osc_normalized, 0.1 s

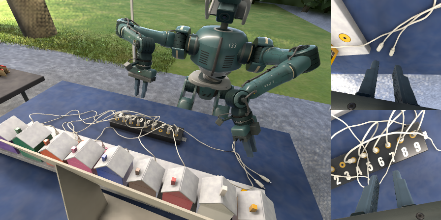R 466 -295 172, 21 -5 -98, -17 -99 1, 24. L 581 193 114, 25 50 -83, -90 44 0, 24. Base. Camera 1067 -26 597, -77 -19 -62, -29 96 7

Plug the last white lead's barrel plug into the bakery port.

[0.000, 0.000, 0.000, 0.000, 0.000, 0.000, 0.57, 0.018, 0.034, -0.079, 0.083, -0.048, -0.092, 0.56, 0.000, 0.000, 0.000]
